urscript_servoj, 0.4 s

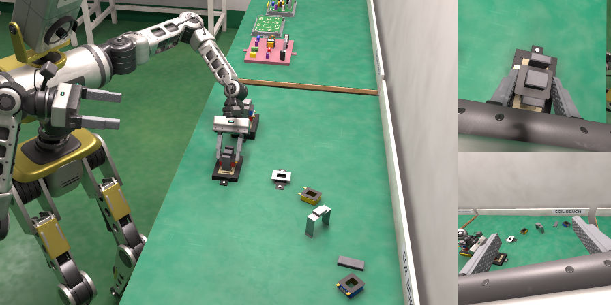R joints 58 23 -14 130 -117 84 14, 426 -54 427, 60 77 -21, 79 -61 5, 110. L joints 86 99 -113 110 -56 41 -70, 354 365 51, 36 -54 -76, -83 -55 0, 50. Torso joints 386. Base. Camera 1234 -547 972, -56 59 -58, 72 69 0
servoj([1.0037, 0.3993, -0.2488, 2.2730, -2.0417, 1.4590, 0.2503]) # right
rq_move(0) # right
servoj([1.4949, 1.7264, -1.9640, 1.9271, -0.9850, 0.7125, -1.2258]) # left
rq_move(140) # left
set_torso([0.386])
set_base([0.000, 0.000, 0.0000])

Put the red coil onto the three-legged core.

servoj([1.4952, 1.7256, -1.9650, 1.9252, -0.9811, 0.7128, -1.2302]) # left
rq_move(110) # left
set_base([0.000, 0.000, -0.0004])
